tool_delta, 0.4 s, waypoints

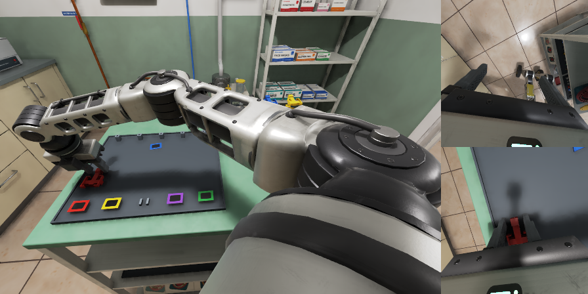R -378 395 370, -2 96 29, 100 -1 9, 36. L -517 216 -160, 0 100 0, 57 0 82, 110. Base. Head -55 40. Camera 1284, 0 64 77, 100 0 0

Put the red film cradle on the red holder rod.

R500500507500500500500 L500500500 B500500500
